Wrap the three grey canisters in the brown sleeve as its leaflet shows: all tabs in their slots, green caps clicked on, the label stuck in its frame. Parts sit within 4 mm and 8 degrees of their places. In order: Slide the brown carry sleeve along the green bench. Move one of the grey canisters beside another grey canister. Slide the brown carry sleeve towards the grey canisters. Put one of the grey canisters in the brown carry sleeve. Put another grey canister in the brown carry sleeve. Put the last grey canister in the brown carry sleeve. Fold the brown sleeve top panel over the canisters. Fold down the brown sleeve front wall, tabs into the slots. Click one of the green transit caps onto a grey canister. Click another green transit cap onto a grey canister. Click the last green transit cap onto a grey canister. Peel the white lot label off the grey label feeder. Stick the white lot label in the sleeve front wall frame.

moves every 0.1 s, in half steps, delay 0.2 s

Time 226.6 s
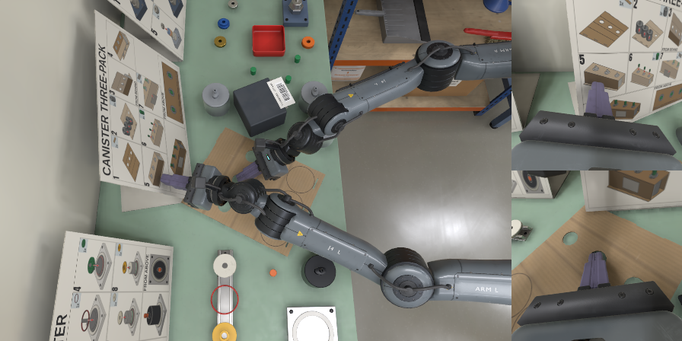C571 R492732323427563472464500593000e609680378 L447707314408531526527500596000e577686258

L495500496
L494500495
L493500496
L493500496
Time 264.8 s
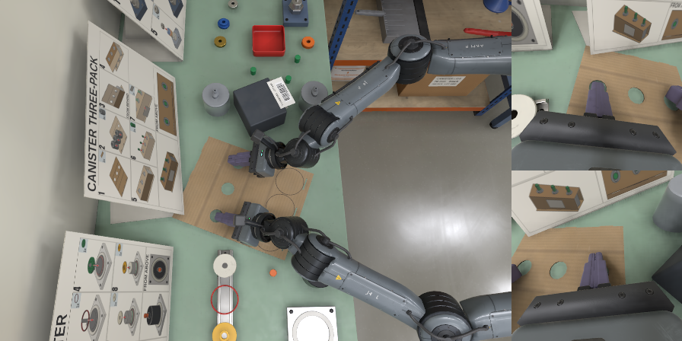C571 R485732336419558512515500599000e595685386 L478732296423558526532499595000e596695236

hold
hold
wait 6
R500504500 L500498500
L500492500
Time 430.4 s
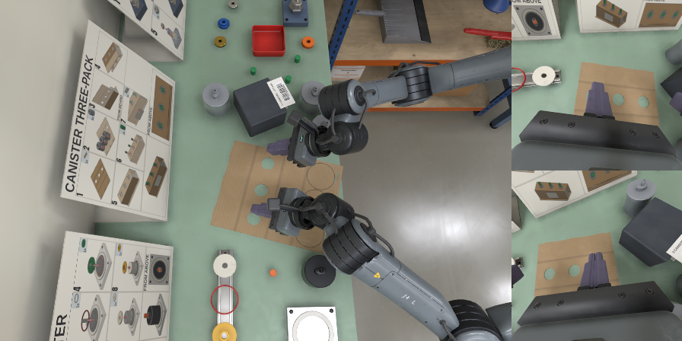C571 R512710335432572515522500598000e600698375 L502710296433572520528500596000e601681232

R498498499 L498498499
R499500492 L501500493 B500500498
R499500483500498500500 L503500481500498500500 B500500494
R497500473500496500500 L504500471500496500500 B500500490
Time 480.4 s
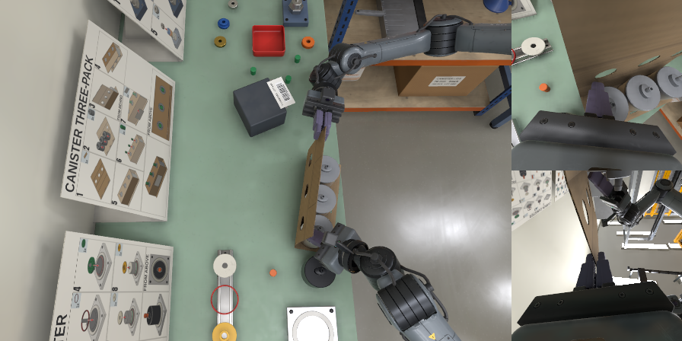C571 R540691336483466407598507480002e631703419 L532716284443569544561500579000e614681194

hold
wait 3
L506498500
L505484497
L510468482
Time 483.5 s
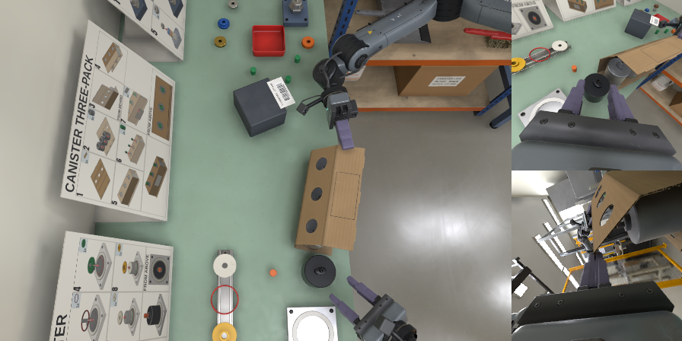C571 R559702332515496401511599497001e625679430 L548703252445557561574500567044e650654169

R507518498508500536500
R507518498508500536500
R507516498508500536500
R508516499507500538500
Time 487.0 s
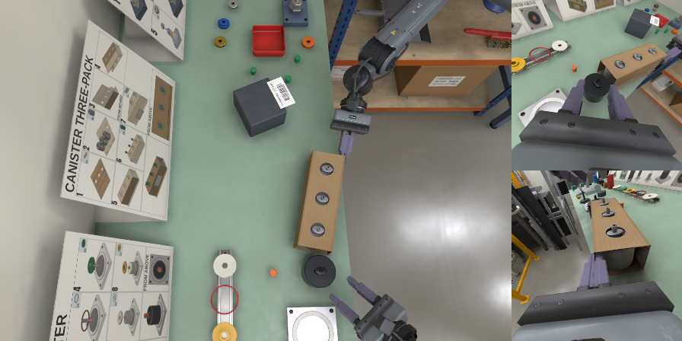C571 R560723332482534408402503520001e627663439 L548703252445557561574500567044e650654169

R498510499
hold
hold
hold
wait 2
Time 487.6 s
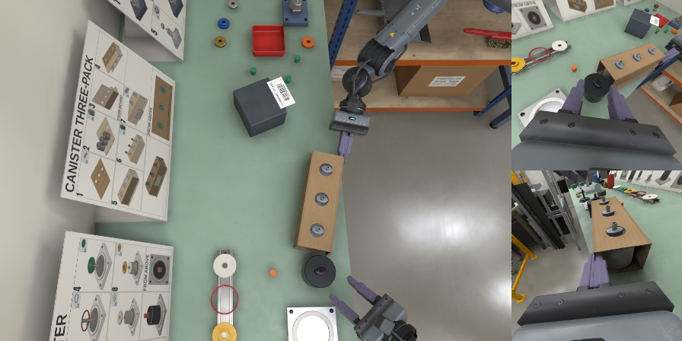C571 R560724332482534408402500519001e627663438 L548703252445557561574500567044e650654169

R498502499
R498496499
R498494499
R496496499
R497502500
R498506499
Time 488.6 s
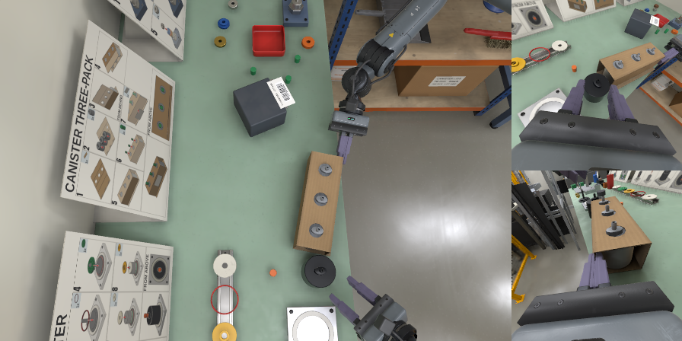C571 R559725332482534408402500519001e627664438 L548703252445557561574500567044e650654169

hold
hold
hold
R500504500
R500502500500500500510
R500502500500500500509
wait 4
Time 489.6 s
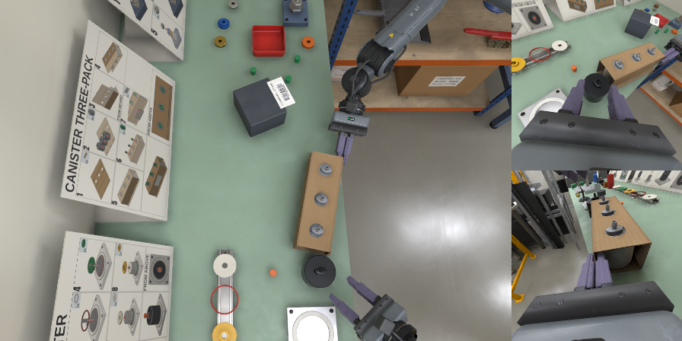C571 R559725332482534408402500519010e627664438 L548703252445557561574500567044e650654169

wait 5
R503492524
R506484548501502498503e526478525
R500482564503506497500e535474530
R486486570505512497508e536478529
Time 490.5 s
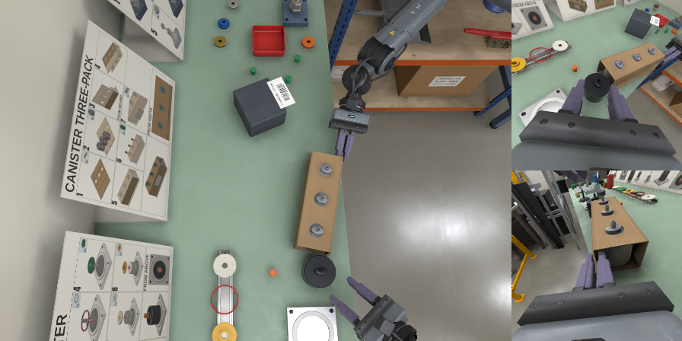C571 R560724335481534408402500520010e628663439 L548703251445557561574500567044e650654169

R473490580511518494500e533476526
R463492590515524492505e536476526
R461492596515526492500e536476523
R461492596515526492506e530472518
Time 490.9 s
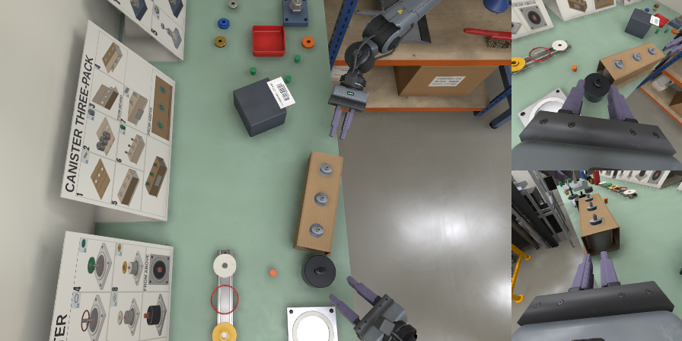C571 R556721352473541413405502531022e636658445 L548703252445557561574500567044e650654169

R461494596515526492500
R460492598515528492506
R461492599515528492500
R463490597515526492505
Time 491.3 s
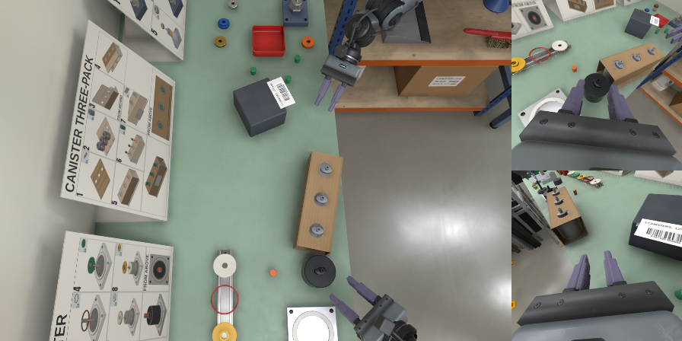C571 R546719376458553427415503552035e644652450 L548703252445557561574500567044e650654169

R461492596515526492500
R460494595515526492504
R457506579514524491500
R456520557511520494500
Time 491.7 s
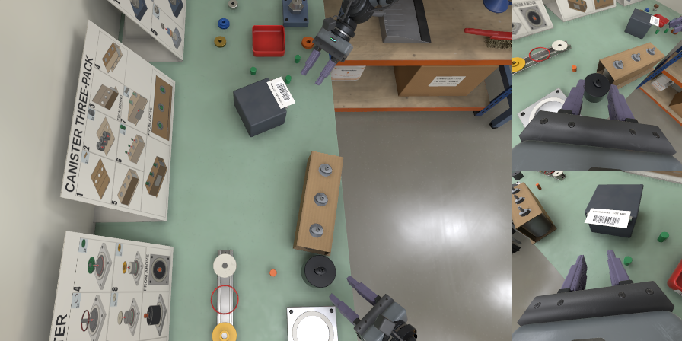C571 R538718397448563443427502568044e646648451 L548703252445557561574500567044e650654169

R463530524508512497500
R477530499
R489518491
hold
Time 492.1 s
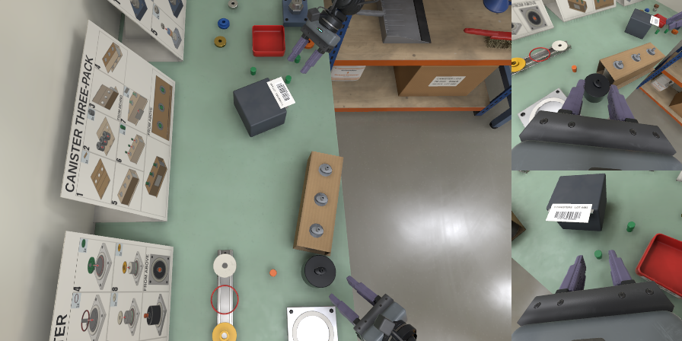C571 R531722405446568451433500575044e642649449 L548703252445557561574500567044e650654169

hold
hold
R498500499
hold
hold
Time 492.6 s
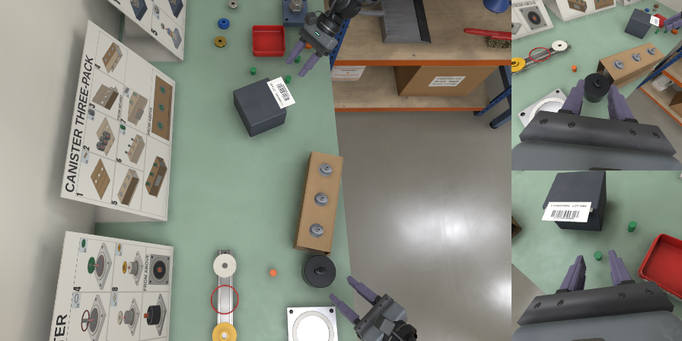C571 R530723404445568452434500575044e640649448 L548703252445557561574500567044e650654169

hold
R488518489500500500493
R475534480500500500488e466510481
R474536478e466510478
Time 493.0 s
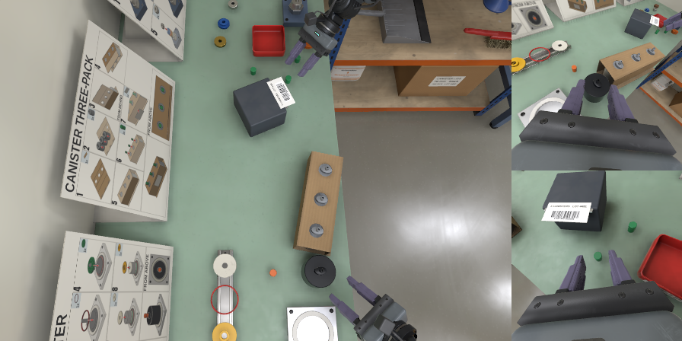C571 R529725403445568452434500575044e638650447 L548703252445557561574500567044e650654169

R482526484
R492516493
hold
hold
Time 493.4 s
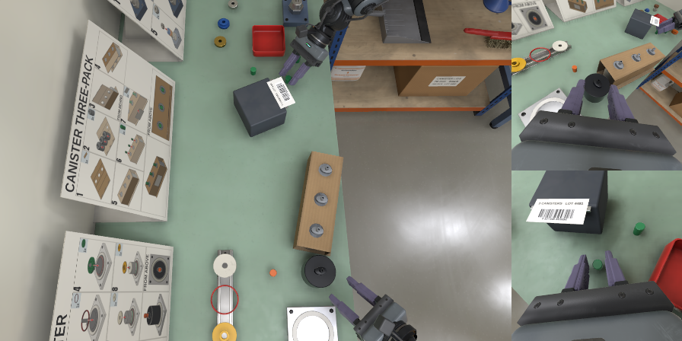C571 R525731399446568452433500575032e633652444 L548703252445557561574500567044e650654169

R499498502500500500468
hold
hold
hold
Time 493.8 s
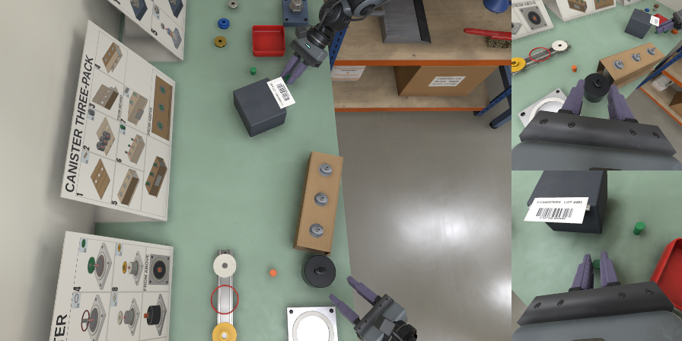C571 R525731400445568452434500575017e633652443 L548703252445557561574500567044e650654169

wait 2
R502470501
R506436502
R506414502500502500500
R508408494
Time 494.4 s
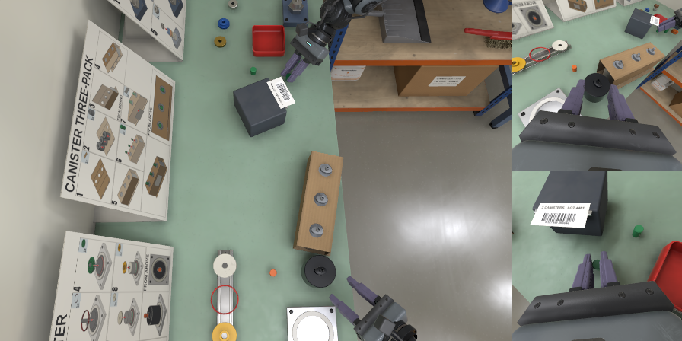C571 R525724400445568452434500575016e635649445 L548703252445557561574500567044e650654169

R513420467
R516438437500502500500
R517466414500506500500
R518488404500506500500e482488487
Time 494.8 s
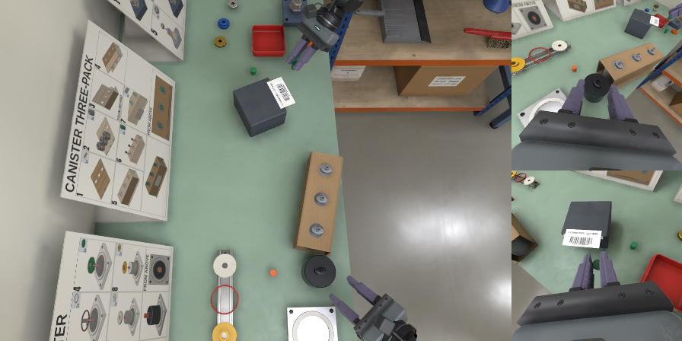C571 R527708395445568452435500576016e638644447 L548703252445557561574500567044e650654169

R519500400498504499500e473492482
R516500400500504500500e469494478
R516502403500506500500e466492473
R518500401500506500500
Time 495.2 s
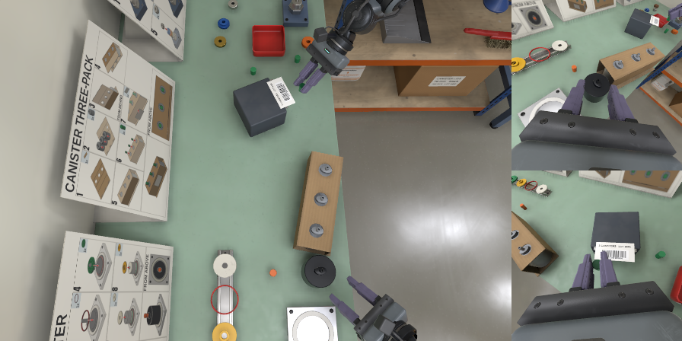C571 R531705371443568455438500579016e633641443 L548703252445557561574500567044e650654169

R518500401500506500500
R518502401500506500500
R516500400
R518500401500504500500
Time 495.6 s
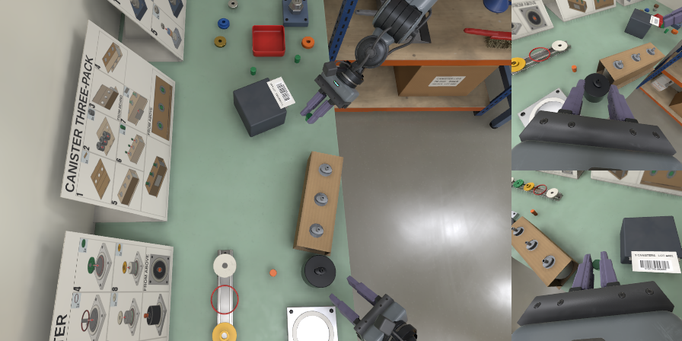C571 R535706352441568457442500581016e626640437 L548703252445557561574500567044e650655169

R518500401500506500500e449488437
R518502401500506500500e448486428
R516500403500506500500
R518502401500506500500
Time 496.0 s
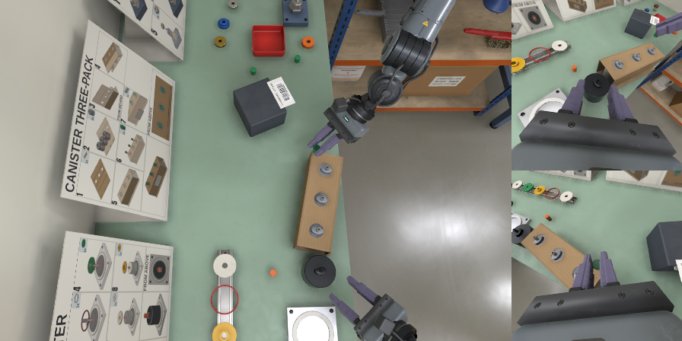C571 R538706330439568460445500583016e615638425 L548703252445557561574500567044e650655169

R518500401500506500500
R516500403500506500500
R518500404500506500500
R515500410e476496410
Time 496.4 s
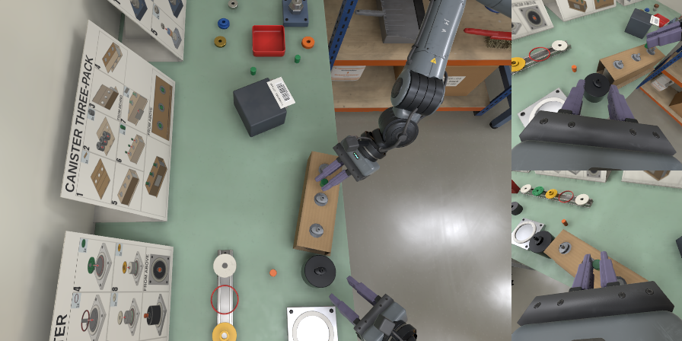C571 R542706306437568463449500586016e603637403 L548703252445557561574500567044e650654169

R514500427500504500500e483494422
R509500450
R505500473
hold
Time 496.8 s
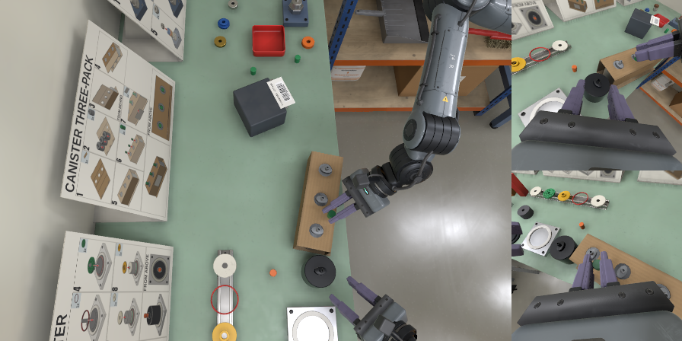C571 R545706291436568464451500587016e599637388 L548703251445557561574500567044e650654169

hold
hold
hold
hold
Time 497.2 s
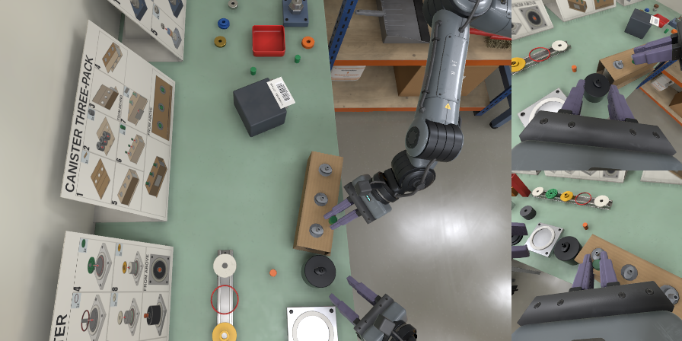C571 R545706289436568464451500587016e599637385 L548703252445557561574500567044e650654169

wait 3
R481502489
R463504478
R465506480
R475508486
R488512495
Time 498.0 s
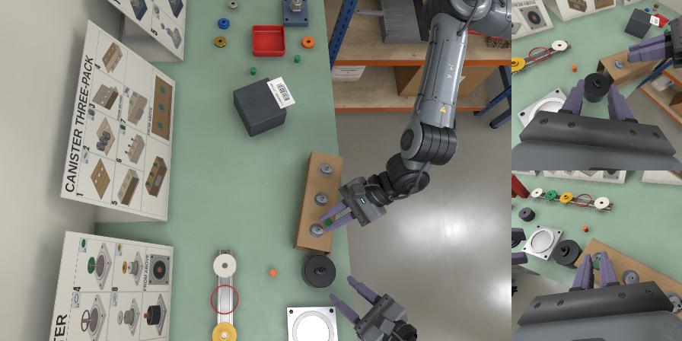C571 R541706286436569465451500587016e598638382 L548703252445557561574500567044e650654169

R497516497
R501516498
R501514498
R500508500
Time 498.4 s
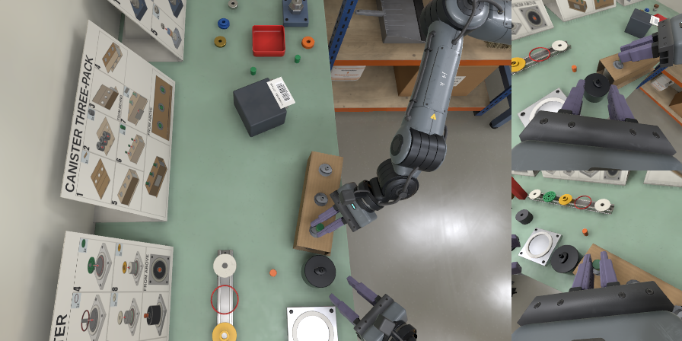C571 R538709285436568465451500587016e598640380 L548703252445557561574500567044e650654169

hold
hold
R499510502
R500520500
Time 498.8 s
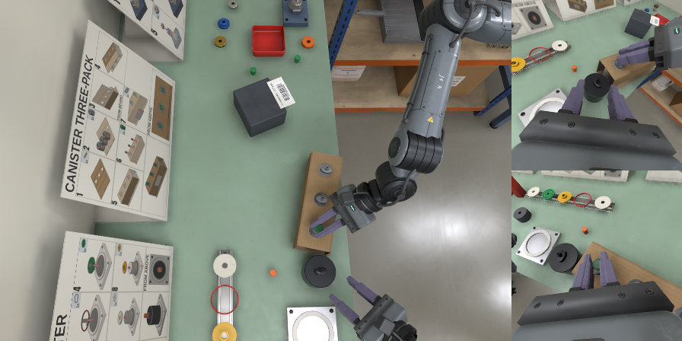C571 R538711284436568464451500587016e598641380 L548703252445557561574500567044e650654169

R500522500
R502526501
R502516501
R502506501503500497516
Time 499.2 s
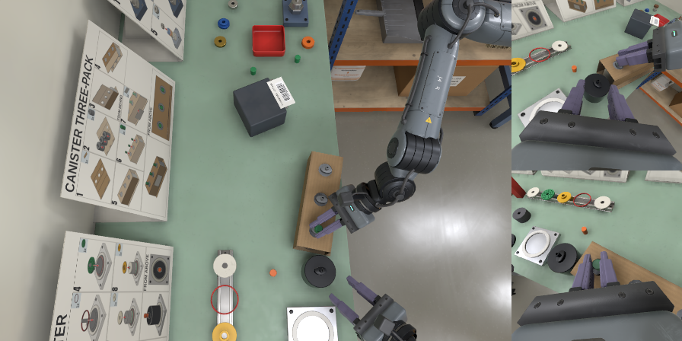C571 R538712284436568464452500587016e597642380 L548703252445557561574500567044e650654169

R502504501
hold
hold
hold
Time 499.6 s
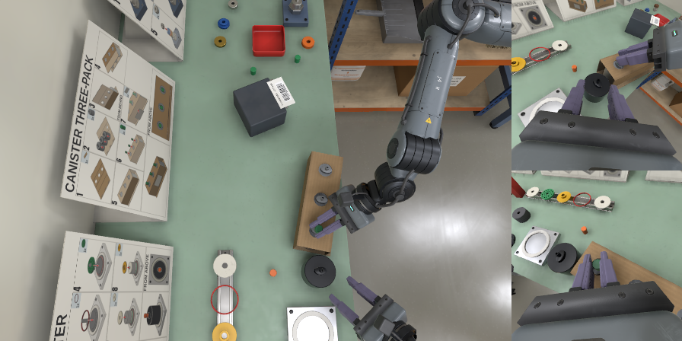C571 R538712284436568464452500588016e597642380 L548703252445557561574500567044e650654169

R501500498500500500500
hold
hold
hold
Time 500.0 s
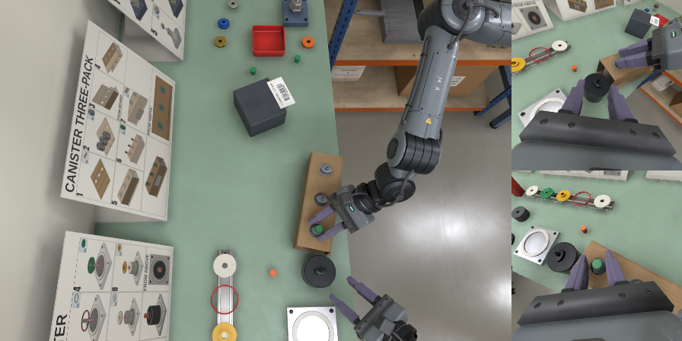C571 R538713284436568465452500588032e597642380 L548703252445557561574500567044e650654169

R512474508
R521448521
R511448552500502500500
R494468580500504500503e514474568
R481484595500504500500e518482577
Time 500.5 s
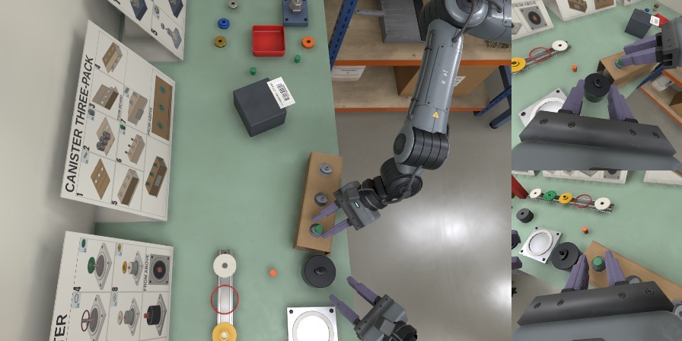C571 R540707286436568464452500587032e598639383 L548703251445557561574500567044e650654169

R475496598500504500500
R474500600500504500500
R474500600500504500505
R473500601
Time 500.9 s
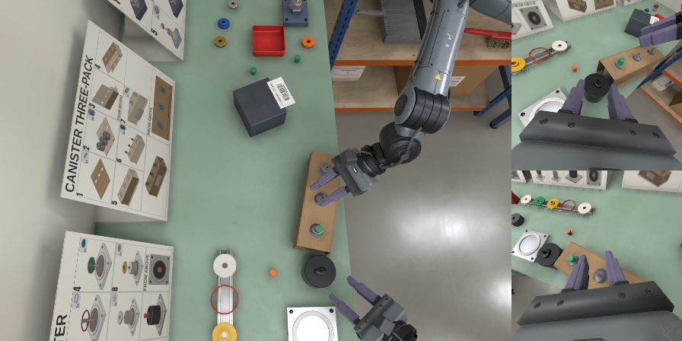C571 R537702306435568466454500589032e602635399 L548703252445557561574500567044e650654169

R473502601501504498500
R473502601
R473500598500504500503e538502560
R473500601500504500500e539500556
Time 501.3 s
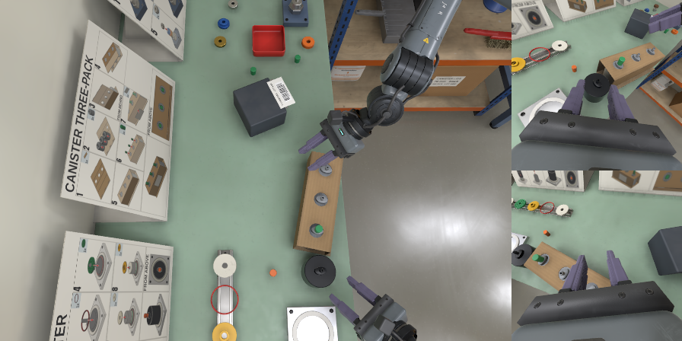C571 R531702331434568469457500590037e611637419 L548703252445557561574500567044e650654169

R473500598500504500500e537502549
R473500598500504500500
R473500601500504500503
R473500601500504500500
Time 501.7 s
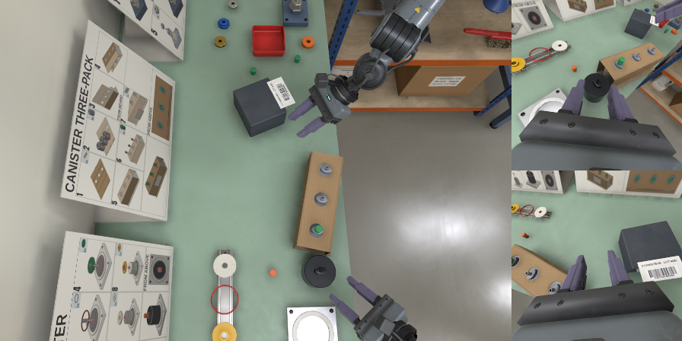C571 R526703350433568470459500591040e618637428 L548703252445557561574500567044e650654169

R473504601500504500500
R474510600500504500500
R474518597e521512521
R475526595500502500500e515514516
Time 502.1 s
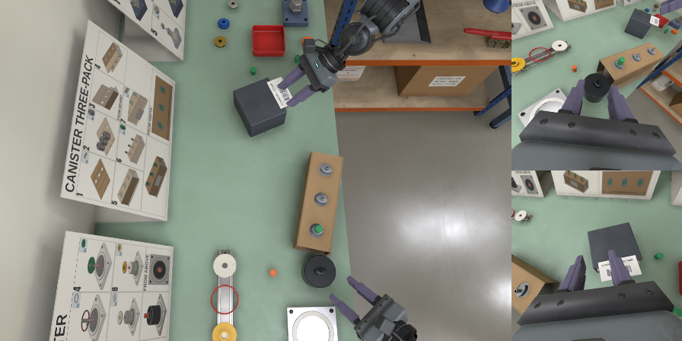C571 R519703375432568473462500593043e627640438 L548703252445557561574500567044e650654169

R474534594e512518513
R475540592e506522508
R476542588e500522503
R469548571e488526492
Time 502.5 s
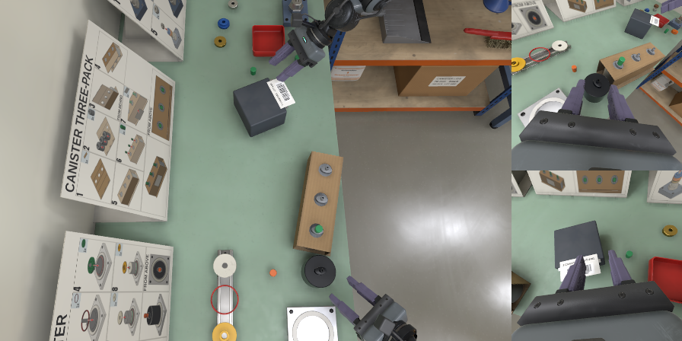C571 R514709396432569473463500593043e629644441 L548703252445557561574500567044e650654169

R464552551e476526482
R466548521
R472532502
R487518497
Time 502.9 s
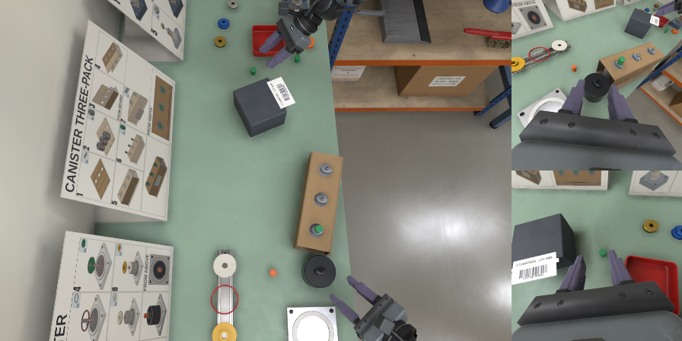C571 R507720410432569473463500593043e625650437 L548703252445557561574500567044e650655169

R496506499
hold
hold
hold
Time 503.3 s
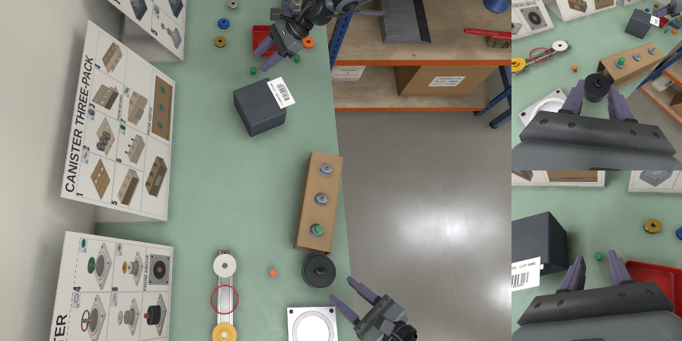C571 R504724410432569473463500593043e623651435 L548703252445557561574500567044e650654169

hold
hold
R487518494500500500493
R472534489500500500489
R472536486
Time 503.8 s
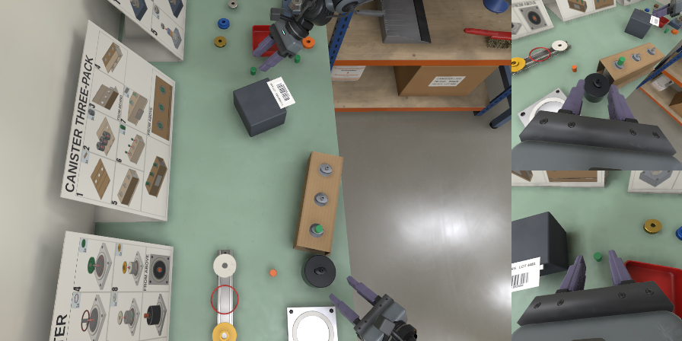C571 R504724410432568473464500593043e623651435 L548703252445557561574500567044e650655169

R479526490
R490516496
hold
hold
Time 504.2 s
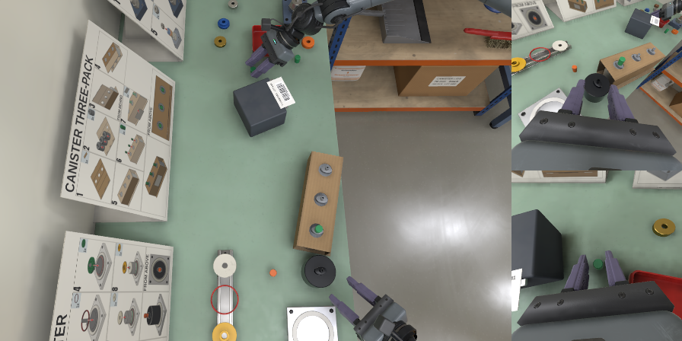C571 R498731407432568473463500593032e617656429 L548703252445557561574500567044e650655169

R500500500500500500468
hold
hold
hold
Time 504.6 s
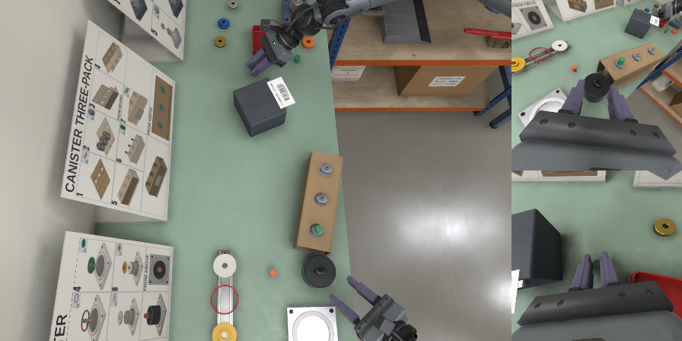C571 R498731407432568473463500593017e617656429 L548703252445557561574500567044e650655169

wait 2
R503466503
R506430502
R510406498
R517404486500500500500
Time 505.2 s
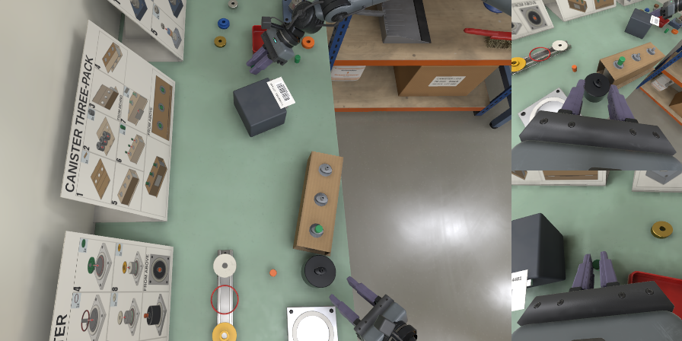C571 R499723407432568473464500593016e619652431 L548703252445557561574500567044e650654169

R528420458
R539446431500502500500
R547474413e516474512
R548492406500502500500
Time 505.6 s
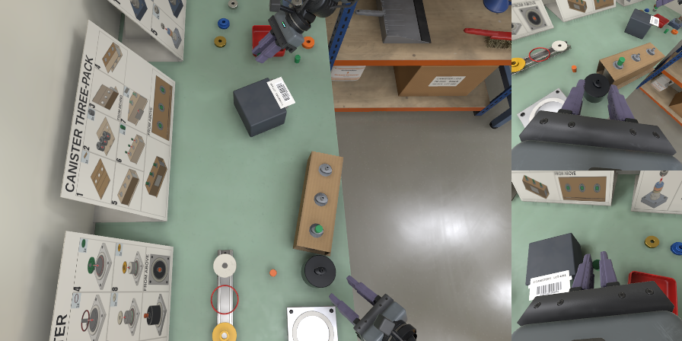C571 R504707401432568474464500593016e623644435 L548703252445557561574500567044e650654169

R546500405
R546500402498502499500
R547500403
R547502403500502500500
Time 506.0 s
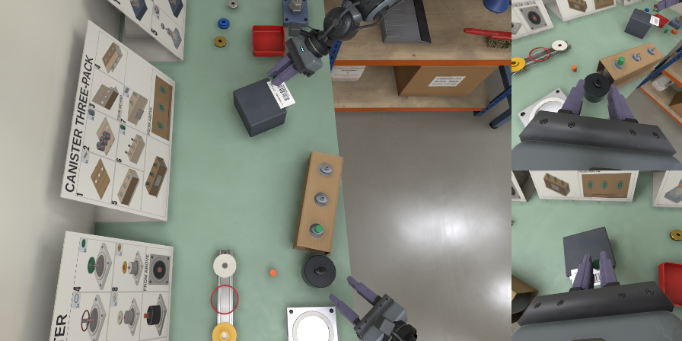C571 R514705381431568475466500594016e625641436 L548703252445557561574500567044e650655169

R547502403
R547500403500502500500e471486467
R547502403e464482456
R547502403500502500500e463488451
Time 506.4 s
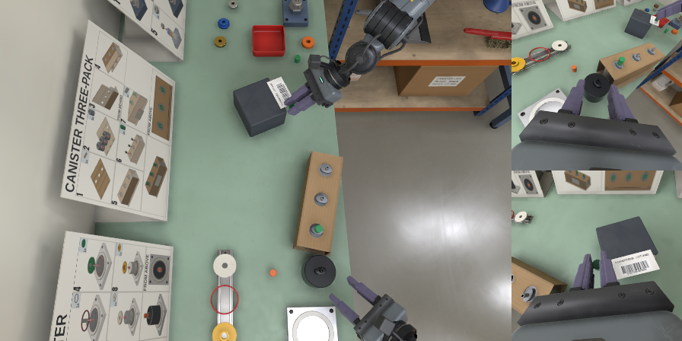C571 R524705359431568476467500594016e621640432 L548703252445557561574500567044e650655169

R547502403
R547500403501502498500
R547502403501502498500
R547502403500502500500
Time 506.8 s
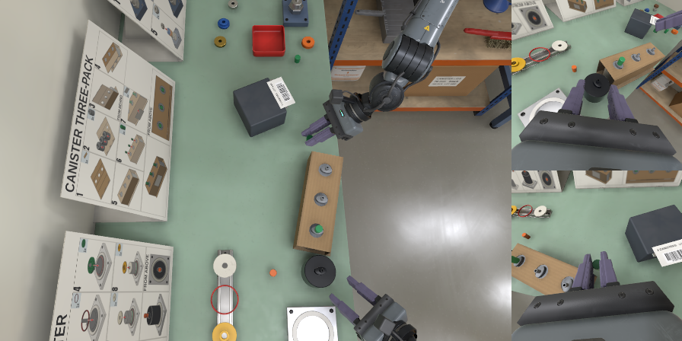C571 R535706338430568477468500595016e613637422 L548703252445557561574500567044e650654169

R546500405500502500500
R544500411500502500500e467488410
R535500427500502500500
R525500447500502500500
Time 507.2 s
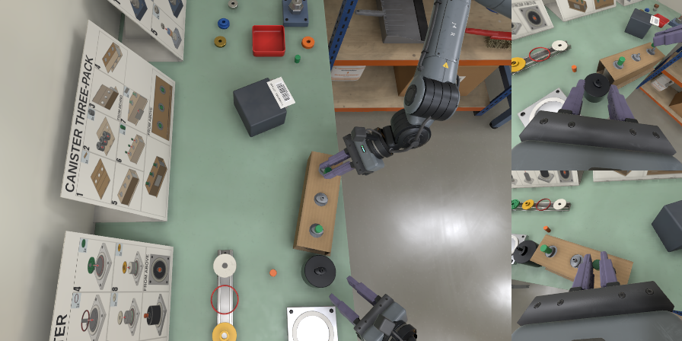C571 R545706317430568478470500595016e604636406 L548703252445557561574500567044e650654169

R515500473
hold
R500500500
hold
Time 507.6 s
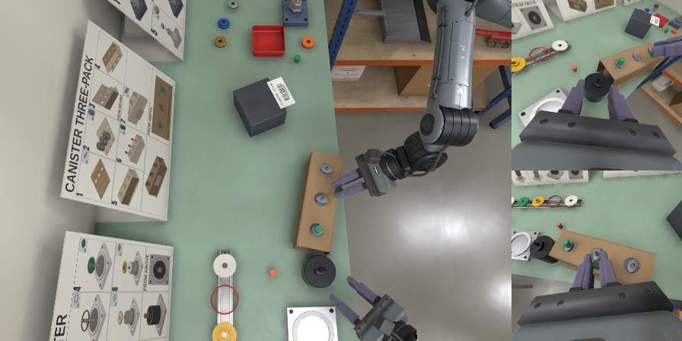C571 R550706307430568479471500596016e600635393 L548703252445557561574500567044e650654169

hold
hold
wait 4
R477502493
R458504487
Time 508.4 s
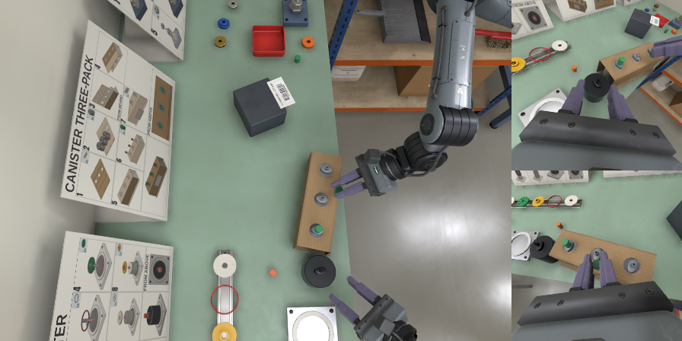C571 R550706307430568479471500596016e600635393 L548703252445557561574500567044e650654169

R459506486
R472508489
R488512495
R497516500
